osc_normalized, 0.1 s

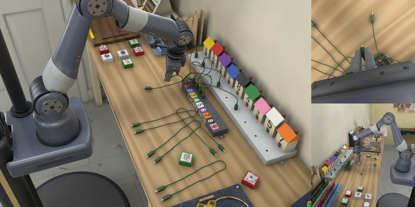R 508 59 978, -12 17 -98, 33 94 12, 11. Base. Camera 117 -913 1848, 24 68 -70, 94 -33 0

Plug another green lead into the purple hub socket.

[0.053, -0.060, -0.001, -0.033, -0.105, 0.017, 1.00, 0.000, 0.000, 0.000]
